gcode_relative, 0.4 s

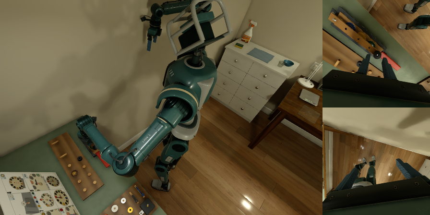R 328 -267 1274, 8 -2 -100, 0 -100 2, 110. L 439 356 934, 0 -1 -100, -100 2 0, 34. Base. Camera 31 741 1810, 11 -67 -73, -95 -28 11

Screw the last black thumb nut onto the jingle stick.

T2 G91 G1 X22.6 Y30.0 Z6.0 A0.0 B-0.1 C14.8 S38.3
